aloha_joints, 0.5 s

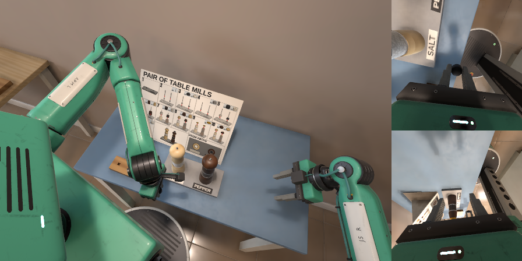R joints 72 71 -63 107 -63 96 -78, 482 -343 182, -22 45 -86, -90 -44 0, 60. L joints 100 10 -107 138 -97 70 59, 270 -7 75, 1 -6 -100, -94 -35 1, 25. Torso joints 571. Base. Camera 158 -213 806, 46 28 -84, 57 -82 4
[1.747, 0.173, -1.860, 2.409, -1.697, 1.230, 1.025, 0.23, 1.258, 1.239, -1.102, 1.864, -1.098, 1.668, -1.353, 0.54, 0.571, 0.000, 0.000, 0.000]

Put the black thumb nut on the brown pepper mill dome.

[1.794, -0.020, -1.676, 2.293, -1.569, 1.317, 1.483, 0.09, 1.256, 1.238, -1.103, 1.865, -1.101, 1.665, -1.352, 0.54, 0.573, 0.000, 0.000, 0.000]
